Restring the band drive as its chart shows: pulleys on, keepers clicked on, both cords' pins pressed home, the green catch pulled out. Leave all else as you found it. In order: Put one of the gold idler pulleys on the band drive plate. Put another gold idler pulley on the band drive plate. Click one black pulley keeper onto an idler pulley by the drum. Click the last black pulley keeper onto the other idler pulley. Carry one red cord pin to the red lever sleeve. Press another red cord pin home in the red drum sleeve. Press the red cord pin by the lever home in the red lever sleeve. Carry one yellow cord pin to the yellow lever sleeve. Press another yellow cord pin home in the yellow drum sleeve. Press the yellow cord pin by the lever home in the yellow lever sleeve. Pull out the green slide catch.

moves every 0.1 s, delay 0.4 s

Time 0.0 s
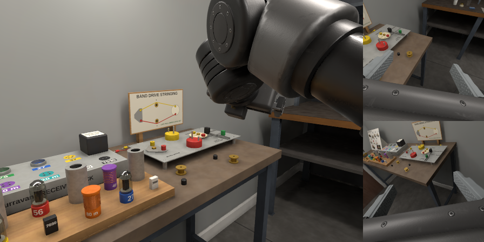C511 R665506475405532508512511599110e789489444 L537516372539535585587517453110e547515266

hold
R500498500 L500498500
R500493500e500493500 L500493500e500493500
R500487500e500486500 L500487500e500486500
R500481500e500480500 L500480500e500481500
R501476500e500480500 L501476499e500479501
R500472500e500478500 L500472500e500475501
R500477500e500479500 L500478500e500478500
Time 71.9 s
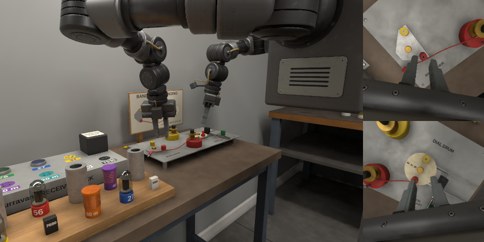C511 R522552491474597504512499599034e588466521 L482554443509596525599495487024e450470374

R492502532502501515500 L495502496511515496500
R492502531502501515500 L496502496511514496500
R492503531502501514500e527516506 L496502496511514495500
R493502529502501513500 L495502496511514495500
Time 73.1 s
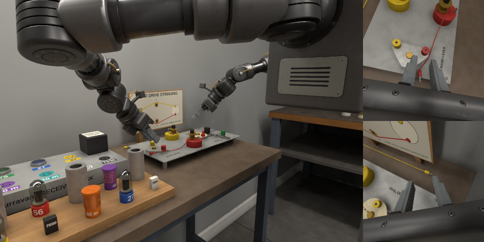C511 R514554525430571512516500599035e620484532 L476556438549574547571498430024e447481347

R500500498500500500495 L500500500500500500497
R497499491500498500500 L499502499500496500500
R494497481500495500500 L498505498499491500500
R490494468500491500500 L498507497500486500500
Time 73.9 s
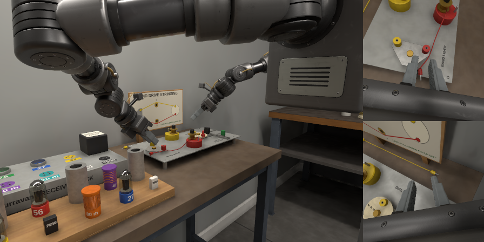C511 R512553520430571508511500599030e619484531 L475558438548571551573500432021e448483344

R485494450500485500500 L499516500500491500500e502509497
R485495449499485500500 L500514501
R485496449500486500500e471496489 L501509501
R485496449500486500500 L500504501
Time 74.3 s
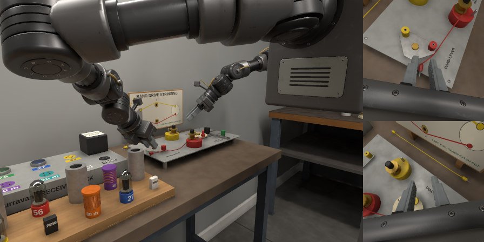C511 R506551502429570496493500600030e610483530 L474561436535571561587500450021e449486336

R486498449500485500500 L500501500500500500479
R486499450500486500500
R486499450500486500500
R486500451500486500500
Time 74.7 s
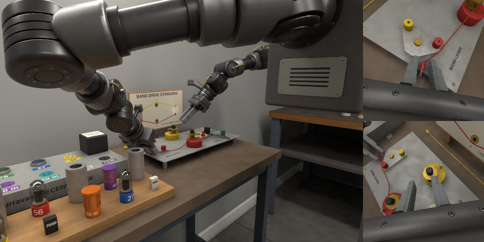C511 R499548478432570479470499595030e598482525 L474567437530571563590500457021e450489336

R488500455500487500500
R491499465500490500500
R494499478500494500500
R497500489
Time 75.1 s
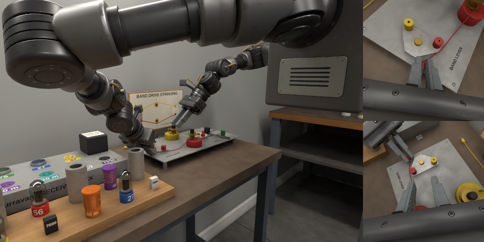C511 R492548456438571465450499587030e585482518 L474567437530571564590500457009e450489336

R499500497499499500500
hold
hold
L503494497
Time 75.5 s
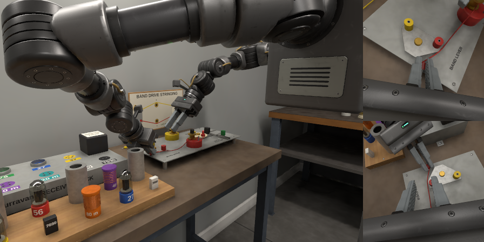C511 R488548442444571458439499580030e575482511 L474567437530571564590500457009e450489336

L505486493
L506479492
L506475493
L505473496
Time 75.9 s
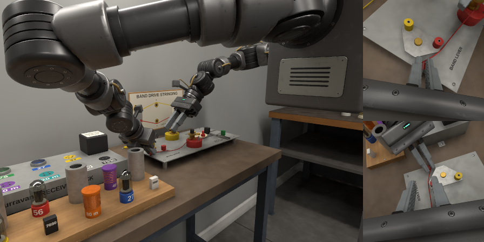C511 R488548442444571457439500579030e575482510 L474567437530571563590500457009e450489336

L503472499
L502473500
L502473501
L503472501
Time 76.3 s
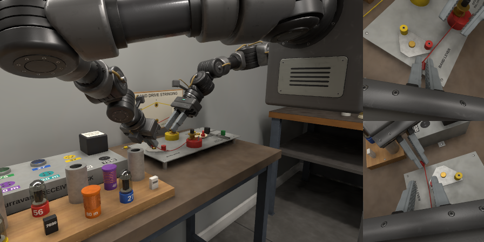C511 R488548442444570457439500579030e575482510 L476559434530571564590500457009e450485331

L502473501
L502477501
L501482501
L501491500
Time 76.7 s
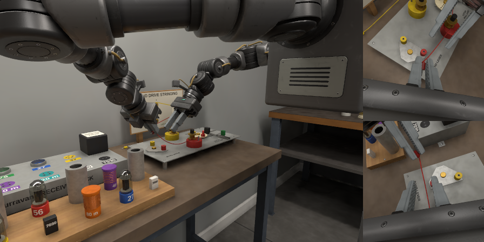C511 R488548442444570457439500579030e575482510 L477547433530571564590500457009e450480329

L500497500
hold
hold
R498503497
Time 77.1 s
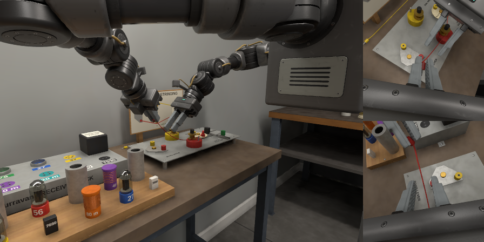C511 R488548442444570457439500579030e575482510 L478536434530571564590500457009e449476328

R496505495
R496506494
R496504496
R498503498
hold
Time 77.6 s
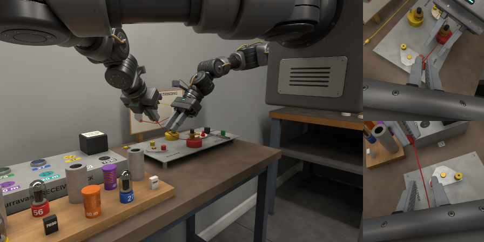C511 R488548442444570457439500579030e574483510 L478536434530571563590500457009e449475328

R501500500
R500499500500500501470
hold
hold
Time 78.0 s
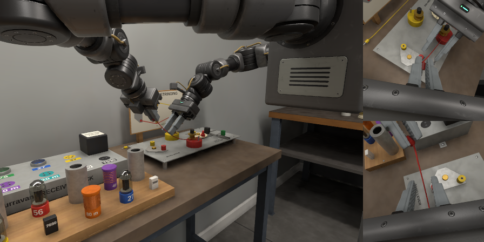C511 R486550440444571457439500579030e573484508 L478536434530571564590500457009e449475328

R501500500
hold
hold
hold
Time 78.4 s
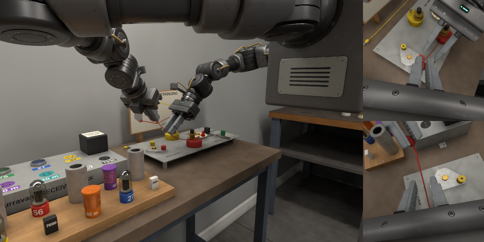C511 R486550440443570457439500579026e573485508 L478536434530571564590500457009e449475328

hold
R501497501501500499500 L501507500
R503493502 L502514500501500500500e500504501
R503491503 L503519501
R503491503 L503519502
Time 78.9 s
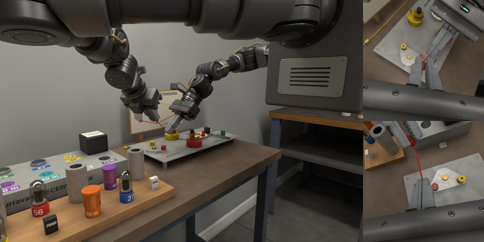C511 R486550440443570457439500579000e573485508 L478536434530571563590500457009e449475328

R503491503500500499500 L506520503
R503493503 L508519505
R502496502 L509515508
R501497501 L510511509
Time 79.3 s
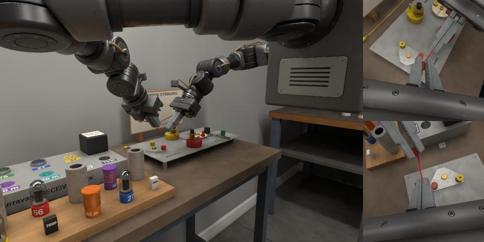C511 R487547441444571457439499579000e573482509 L479542434531570564590500457009e449477329

R501498501 L511509509
L509507508
R500499500 L506504504
L502502501500500500516
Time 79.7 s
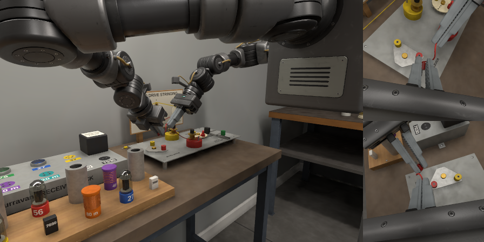C511 R488545442444571457439500579000e574480510 L482550437530570564590500457009e449482333

hold
hold
L501501499499500501500
hold
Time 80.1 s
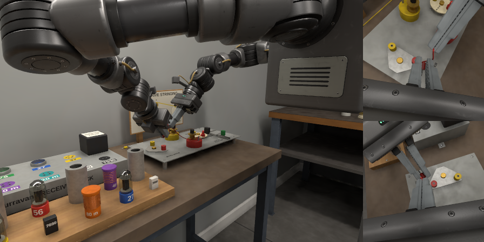C511 R489545442445572457439500579000e574480510 L485552439531570564590500457009e449484337

L501501501
L501504503
L501506503
L502505503
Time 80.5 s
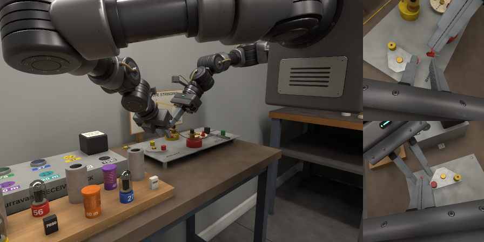C511 R488544442444571457439500579000e574479510 L485552439530571564590500457025e449485337

L502503502
hold
L500500500
hold
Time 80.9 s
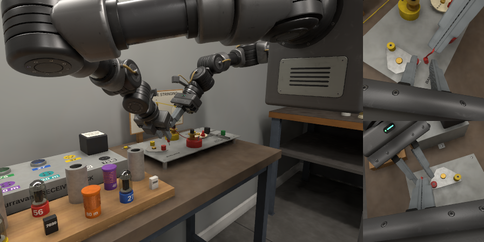C511 R488544442444571457439500579000e574479510 L485554440530571564590500457025e449485338

hold
hold
hold
hold
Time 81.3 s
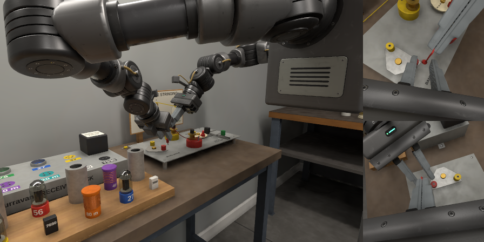C511 R488544442444571457439500579000e574480510 L486555441530571564590500457025e449486339

hold
hold
hold
hold
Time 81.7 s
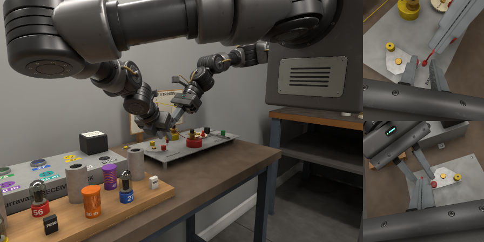C511 R488544442444571457439500579000e574480510 L486555441530571564590500457025e449486339

hold
hold
hold
hold
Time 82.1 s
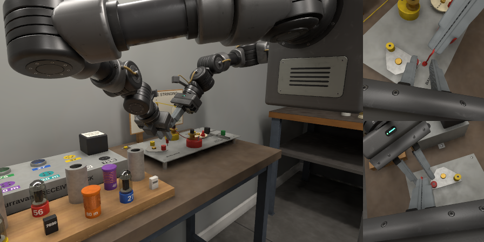C511 R488544442444571457439500579000e574480510 L486555441530571564590500457025e449486339

hold
hold
hold
hold
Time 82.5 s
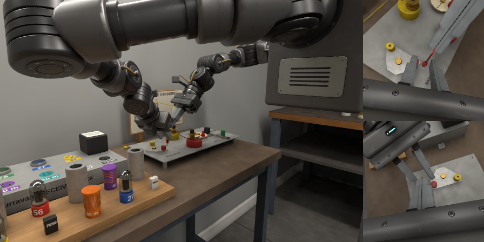C511 R488544442444571457439500579000e574480510 L486555441530571564590500457025e449486339

hold
hold
hold
hold
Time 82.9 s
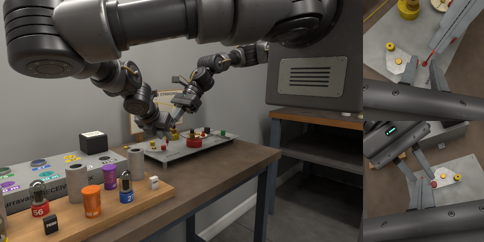C511 R488544442444571457439500579000e574480510 L486555441530571564590500457025e449486339

hold
hold
hold
hold
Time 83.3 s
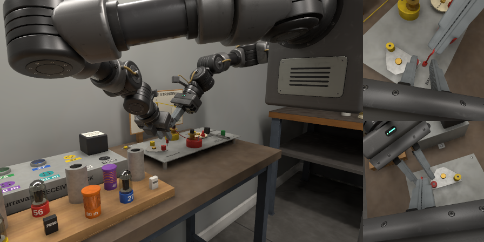C511 R488544442444571457439500579000e574480510 L486555441530571564590500457025e449486339

hold
hold
hold
hold
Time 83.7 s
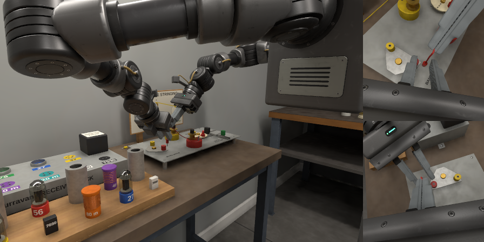C511 R488544442444571457439500579000e574480510 L486555441530571564590500457025e449486339

hold
hold
hold
hold
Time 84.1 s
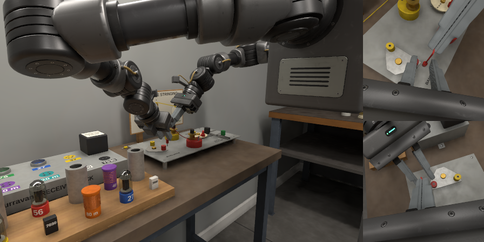C511 R488544442444571457439500579000e574480510 L486555441530571564590500457025e449486339

hold
hold
L502502501
L503504502
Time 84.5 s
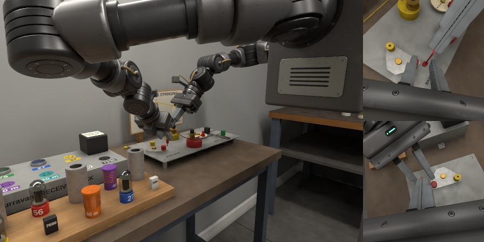C511 R488544442444571457439500579000e574480510 L486555441530571564590500457025e449486339

L504505502
L504505502
hold
L501501500
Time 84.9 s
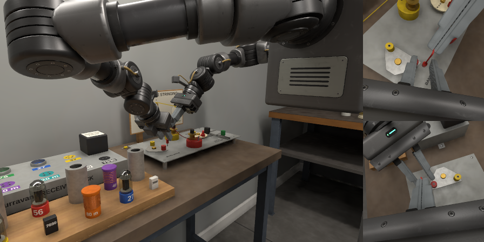C511 R488544442444571457439500579000e574480510 L486555441530571564590500457025e449486339

hold
L500500500500500500475
hold
hold
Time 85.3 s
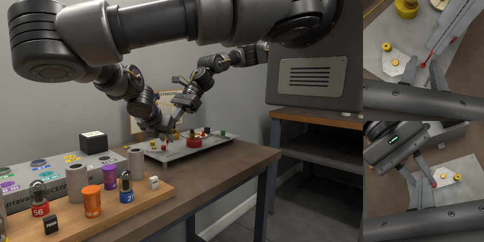C511 R488544442444571457439500579000e574480510 L487557442530571564590500457025e449488340

hold
hold
hold
hold
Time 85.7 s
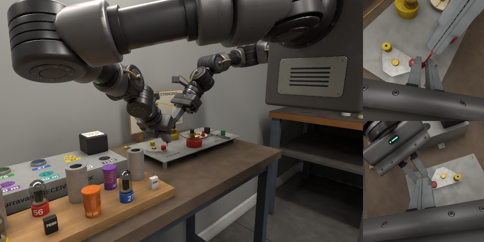C511 R488544442444571457439500579000e574480510 L487557442530571564590500457009e449488340

hold
R503503505e503498503 L498497502
R505506509 L496495504
R506508510 L496497505
R505510508 L497499505
R504511507 L496500504
R504511507 L495500504
R504511507 L496500504
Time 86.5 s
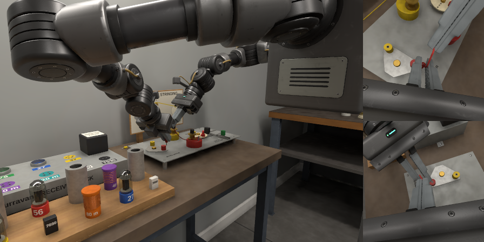C511 R489546444444571457439500579000e575479511 L486556442530571564590500457009e449487341

R503509506 L497500504
R502505504
hold
hold
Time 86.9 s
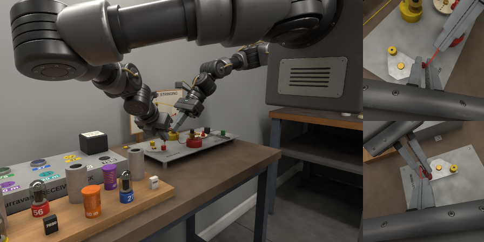C511 R491550447444571457439500579000e578482513 L485556444530571564590500457009e449487342

hold
R500502500 L500503500
R500504500 L500507500
R500505500 L500508500
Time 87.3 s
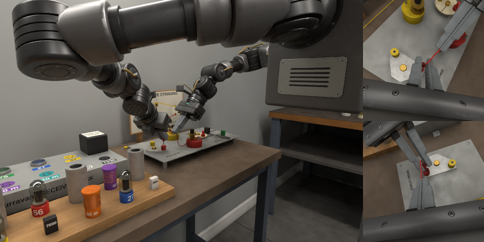C511 R492553449444571457439500579000e579484514 L484556445530571564590500457009e449487343

R500505500 L500506500
L500504499
hold
R500500500
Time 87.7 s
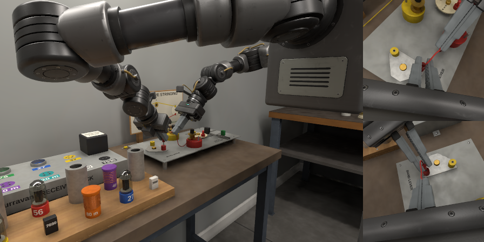C511 R492553449444571457439500579000e579485514 L484557445530571564590500457009e449488343

hold
L500502499
L500505499e500499502
L500509499e500500503
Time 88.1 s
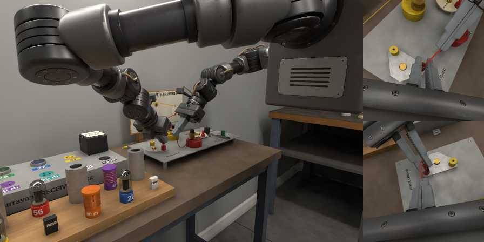C511 R492555449444571457439500579000e579486513 L484559445530570564590500457009e449489343

L500512498
L500514498
hold
hold
hold
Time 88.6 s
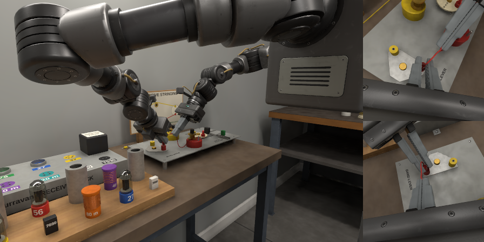C511 R492555449444571457439500579000e579486513 L484560445530570565590501457009e449489343

L500506498
R499500501500500500522 L500501499497500500510
L500499499
hold
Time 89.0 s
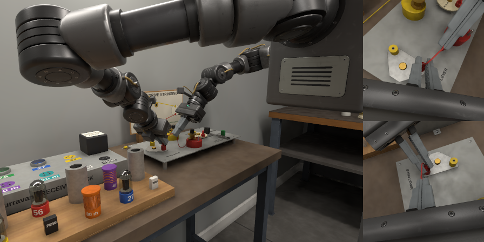C511 R493555449444571457439500579000e579486513 L484560445530569566590501457009e449490343

hold
hold
hold
R501500501 L500499500
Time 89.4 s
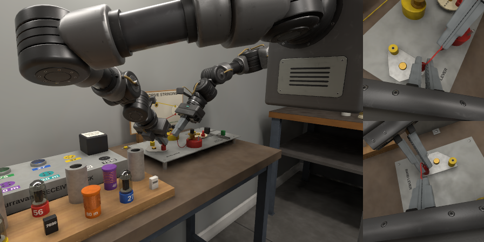C511 R492555449444571457439500579003e579486513 L484560445530570564590500457009e449489343

R505493505 L498495496
R509485512500502500513 L494490493500500500506
R513483526500506500500 L486485495499500500500
R516486540500511500500 L477483501498500501500
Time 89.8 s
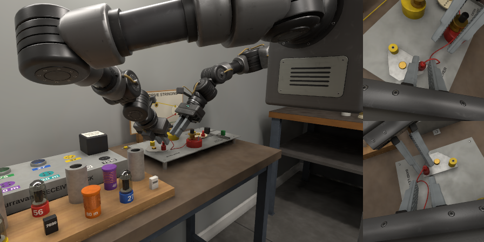C511 R492555449444571457439500579022e579486513 L484560445530571564590500457019e449489344

R515492551500515500500 L470489512497500502500
R514498556499517500500 L467497522496500502500
R512502556499517500500 L467503527496499501500
R512503556500517501500e531500513 L467506527496499501500
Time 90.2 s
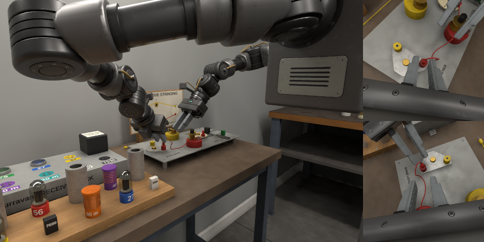C511 R496550455443571460442500582033e584482518 L481556443530571564591500458020e449486341

R512505555500518500500e530499512 L467508526496499502500
R513506555500518500500 L468511526496499503500
R513508555501518500500 L468513526496499503500
R513508555501518500500 L469514525496499502500
